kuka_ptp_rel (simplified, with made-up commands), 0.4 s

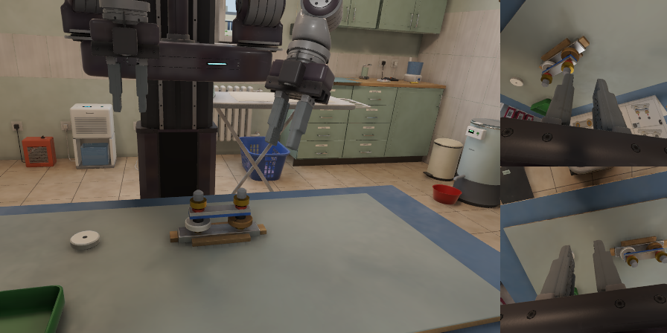R joints -15 10 32 111 -1 28 16, 361 -108 202, -1 -1 -100, 0 100 -1, 27. L joints 2 3 64 85 59 22 -104, 449 127 163, 28 -32 -91, 75 66 0, 27. Torso joints 837. Base. Camera 952 -72 308, -90 26 -34, 26 96 6

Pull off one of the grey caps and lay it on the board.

R: PTP_REL {A1 -6.43, A2 15.49, A3 -2.99, A4 -16.37, A5 0.08, A6 3.81, A7 6.36}
L: PTP_REL {A1 5.00, A2 7.89, A3 6.10, A4 -16.33, A5 0.74, A6 22.51, A7 -25.26}
